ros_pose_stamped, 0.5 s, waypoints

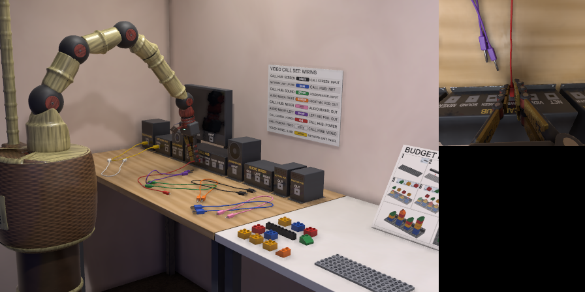R 724 -44 855, 20 -1 -98, 7 100 0, 11. Base. Camera -859 -1937 1451, 66 72 -21, 74 -68 0
pose: {position: {x: 0.7240, y: -0.0445, z: 0.8545}, orientation: {x: 0.036, y: 0.994, z: -0.002, w: 0.102}}
gripper: {position: 0.0108}
base: {forward: 0.0000, left: 0.0000, turn_left: 0.000}

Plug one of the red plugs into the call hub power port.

pose: {position: {x: 0.7356, y: -0.0455, z: 0.8540}, orientation: {x: 0.036, y: 0.994, z: -0.002, w: 0.105}}
gripper: {position: 0.0000}
base: {forward: 0.0002, left: 0.0001, turn_left: 0.000}
